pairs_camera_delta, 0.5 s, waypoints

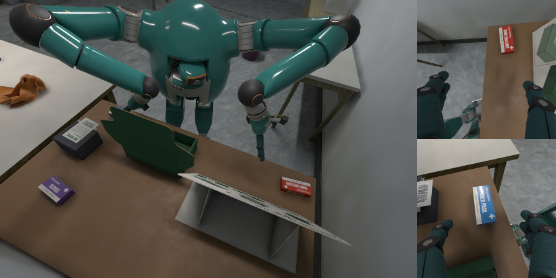R -335 -131 827, -57 17 80, 57 -62 54, 120, tips 0 -69 146, 12 68 147, -12 68 147. L 211 1 687, 41 53 75, -35 84 -40, 126, tips 0 75 145, 12 -74 147, -12 -74 147. Base. Camera 702, 9 -61 -78

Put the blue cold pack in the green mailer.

R: position x=-43 y=-14 z=+23 rotation rx=+1.4 ry=-6.3 rz=-3.6 grip=-21 thumb thumb_x=+0 thumb_y=+7 thumb_z=+0 index index_x=+0 index_y=-12 index_z=-1 middle middle_x=+0 middle_y=-12 middle_z=-1 | L: position x=-1 y=+0 z=+0 rotation rx=-0.1 ry=+0.1 rz=+0.3 | base forward=+0 left=+0 turn_left=+0.0
